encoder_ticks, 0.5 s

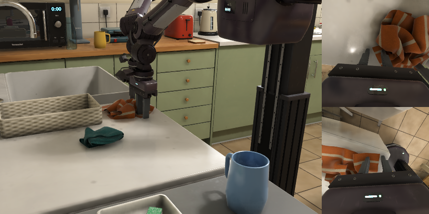R joints 88 65 -118 117 -62 -15 26, 365 -279 863, 2 0 -100, -93 -38 -2, 34. L joints 92 -14 -122 76 -58 9 7, 410 -117 864, 1 -2 -100, 9 -100 2, 34. Torso joints 791. Base. Camera 847 890 1258, -43 -85 -32, -90 44 2
3044,2786,708,3375,1338,1881,2348,34,3095,1889,660,2909,1393,2150,2129,34,791,0,0,2048

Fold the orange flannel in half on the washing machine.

3042,2783,708,3373,1338,1881,2349,24,3093,1887,658,2906,1394,2150,2128,24,790,0,0,2048
